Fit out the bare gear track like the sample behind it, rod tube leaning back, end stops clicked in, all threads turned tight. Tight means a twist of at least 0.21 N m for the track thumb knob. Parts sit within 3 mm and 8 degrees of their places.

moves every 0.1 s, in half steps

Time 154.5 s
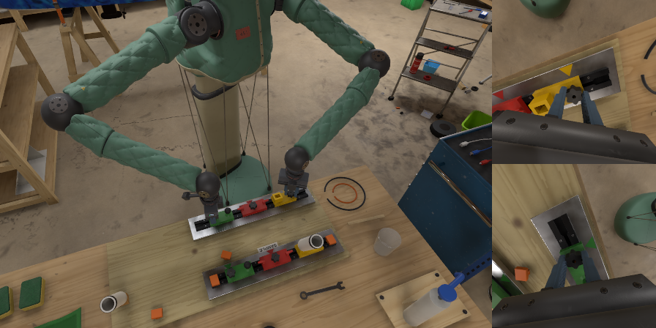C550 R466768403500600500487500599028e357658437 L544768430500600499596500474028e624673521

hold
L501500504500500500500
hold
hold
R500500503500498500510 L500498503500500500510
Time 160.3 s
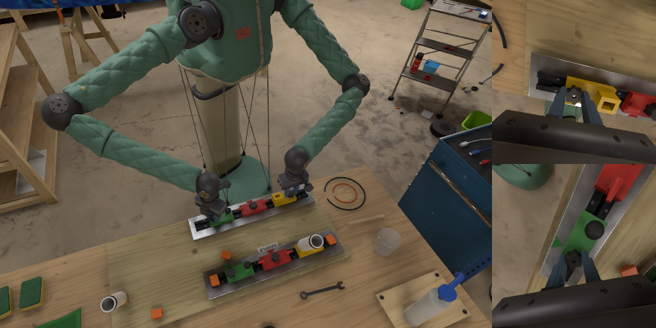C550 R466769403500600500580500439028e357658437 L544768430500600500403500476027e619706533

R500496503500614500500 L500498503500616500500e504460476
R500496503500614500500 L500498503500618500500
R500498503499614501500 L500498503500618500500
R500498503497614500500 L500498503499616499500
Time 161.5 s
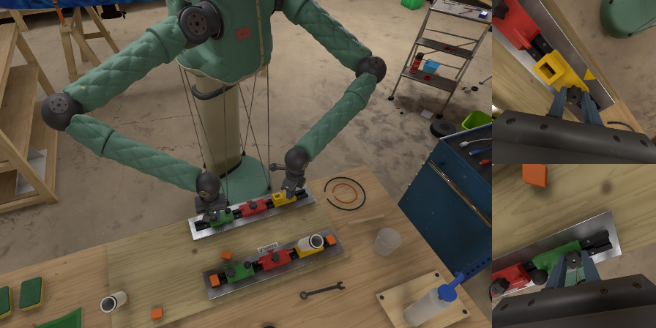C550 R466769403500600500401500483028e357658437 L544768430500600500553500584027e624681524

R501496501500614500500 L500498503500616500500
R500496503497614500500 L500498503501616499500
R500496503497612500500 L500498503499616499500
R500496503499614499500e509506494 L501498504499610499500
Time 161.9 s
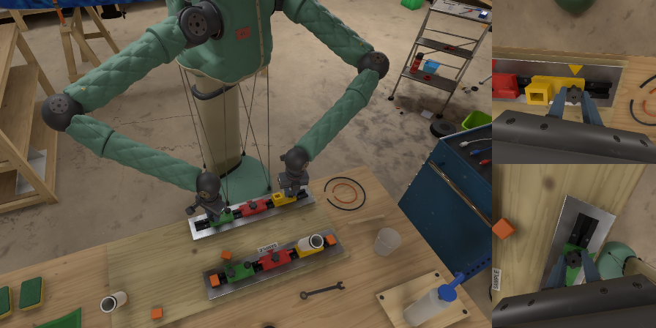C550 R466769403500600500426500568028e357659437 L544768430500600500600500507027e624674521

R500498503500614500500 L501498504500570500500
R501496501500608500500
R500498503500570500500 L501498504501506499500
hold
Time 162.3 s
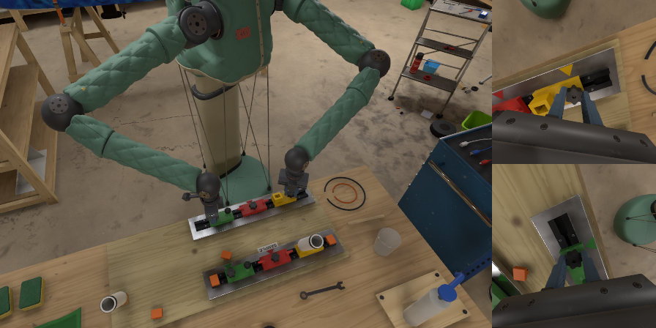C550 R466769403500600501486499599028e357658437 L544768430500600500597500475027e624672521

R500496503
R500496503499500501500 L501498504500498500500
hold
hold
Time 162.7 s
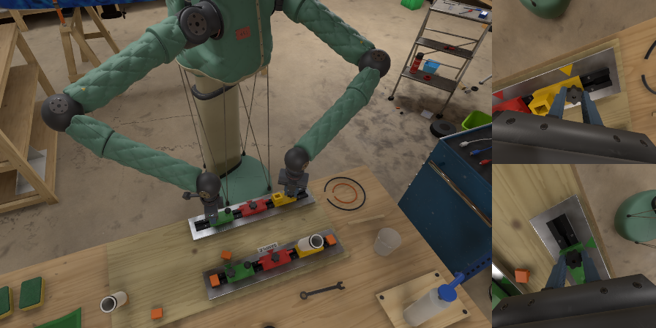C550 R466769403500600500488500599028e357658437 L544768430500600499597500475027e624672521

R500496503500500500510 L501498504500500500510
hold
hold
hold
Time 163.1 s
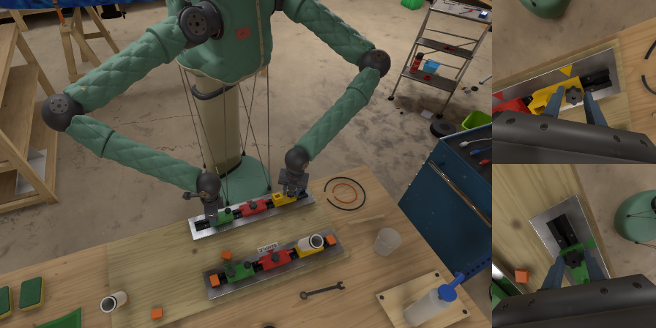C550 R466769403500600500488500599038e357658437 L544768430500600499597500475037e624673521

R500498503499492499500 L499496501500492500500
R500498503499456499500 L499496501500454500500e487522496
R500498503500414500500 L500496503500410500500
R500496503500392500500 L501498504500388500500
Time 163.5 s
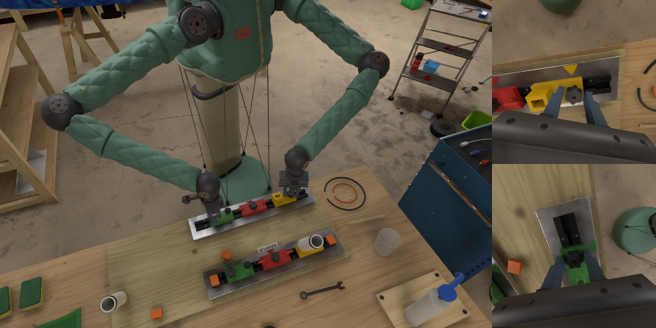C550 R466769403500600500460500592038e357658437 L544768430500600500600500506037e624675522

R500496503500386500500 L500498503500382500500
R500496503500384500500 L500498503500382500500
R500496503500386500500 L499498504500382500500
R500496503500388500500 L500496503499384499500e489544508
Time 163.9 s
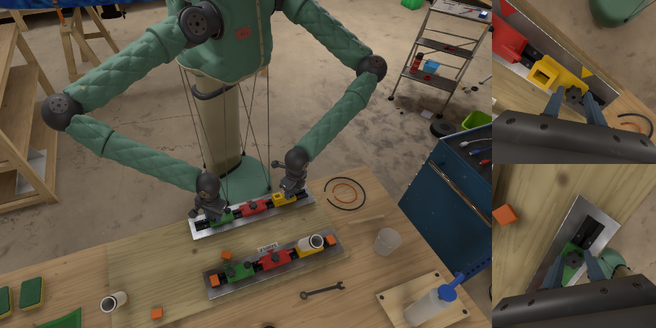C550 R466769403500600500406500535038e357658437 L544768430500600500563500577037e624681524

R500496503499386501500 L500496503497382500500
R500498503499386501500 L500498503499384501500
R500496503500384500500 L500498503500382500500
R500496503500386500500 L500498503500384500500
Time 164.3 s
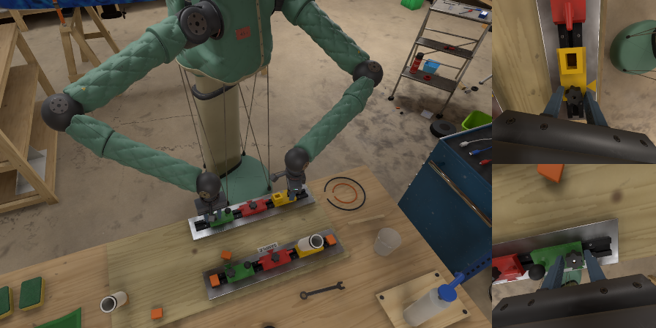C550 R466769403500600500411500455038e357658437 L544768430500600500485500599037e623689527

R500496503500386500500 L499498504500384500500
R500498503500386500500 L500498503500382500500
R500496503500386500500 L500498503500382500500
R500496503500386500500e511506492 L500496503499382499500
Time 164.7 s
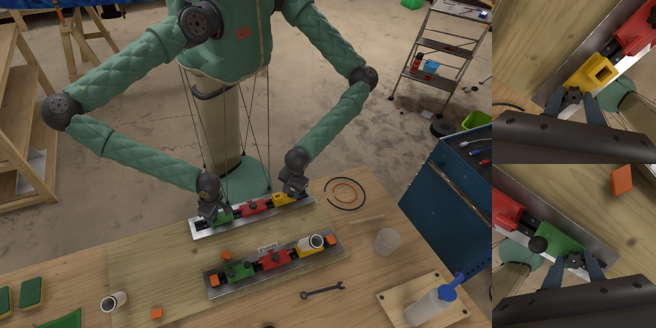C550 R466769403500600500461500408038e357658437 L544768430500600500423500564037e621697529

R500496503500388500500 L500496506499384499500
R501496501500386500500 L500496503499384499500
R500498503500388500500 L500498503499386501500
R500498503500388500500 L499498501499384501500e467554510
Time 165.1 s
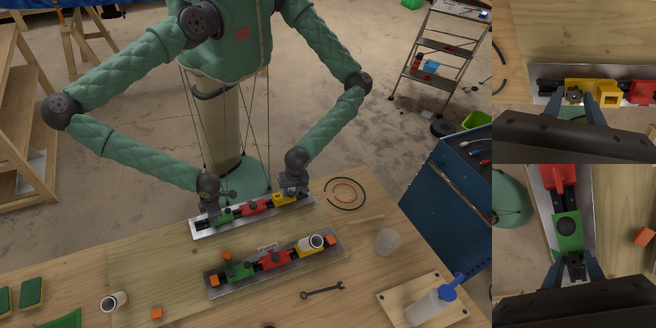C550 R466769403500600500548500412038e357657436 L544768430500600500403500477037e619706533

R500496503500386500500 L500498503500382500500
R500496503500388500500 L499498504500386500500
R500496503499386501500 L500498503500384500500
R500496503499386501500 L500498503500384500500
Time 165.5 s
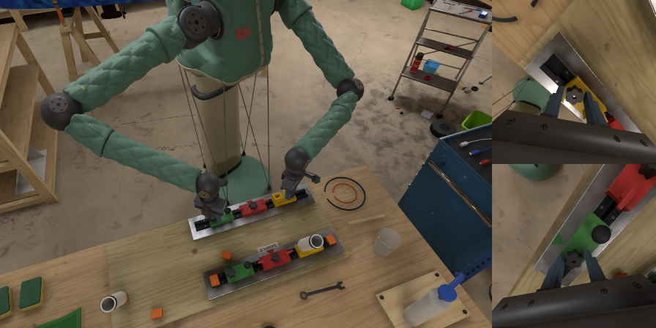C550 R466769403500600500597500474038e357657436 L544768430500600500451500413037e614717537

R501496504501384501500 L500496503500382500500
R500498503501388501500 L500498503499384499500e450556509
R500498503500388500500 L500498503499392499500
R500496503500388500500 L499498504500430500500
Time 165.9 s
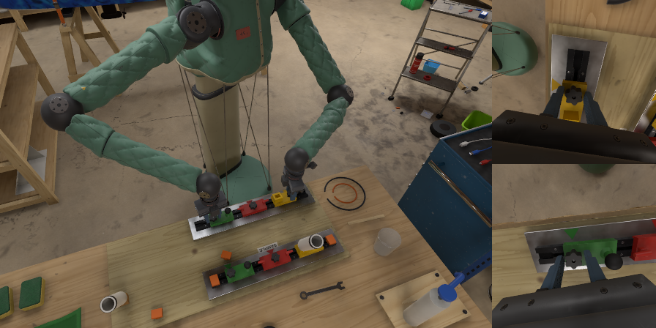C550 R466769403500600500585500553038e357657436 L544768430500600499532499405037e605728541

R499496504500396500500
R500496503500430500500
R500498503500472500500
L500498503500500500500
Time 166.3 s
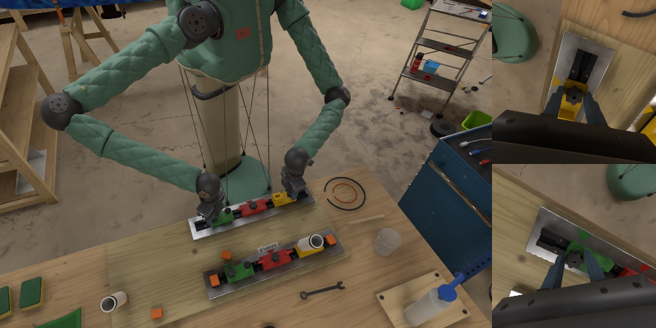C550 R466769403500600500549500587038e357657436 L544768430500600500542500409037e604730541

hold
R500496503499500501462 L500496503500500500462
hold
R501496504500500500500
